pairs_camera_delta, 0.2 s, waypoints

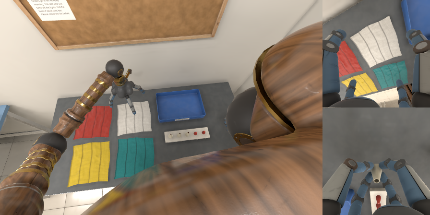R 496 140 1007, 0 44 90, -64 69 -33, 27, tips 0 -24 178, 24 0 179, 0 23 179, -21 0 179. L -217 -58 910, 0 44 90, 89 -42 20, 195, tips 0 110 179, 110 0 179, 0 -110 179, -110 0 179. Base. Head -28 64. Camera 1861, 0 -43 -90

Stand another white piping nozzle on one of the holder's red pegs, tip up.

R: position x=-20 y=-11 z=-29 rotation rx=-0.1 ry=-0.1 rz=+0.1 grip=-15 thumb thumb_x=+0 thumb_y=+4 thumb_z=-2 index index_x=-9 index_y=+0 index_z=-4 middle middle_x=+0 middle_y=-8 middle_z=-4 ring ring_x=+9 ring_y=+0 ring_z=-4 | L: position x=+0 y=+0 z=+0 rotation rx=+0.1 ry=+0.0 rz=+0.0
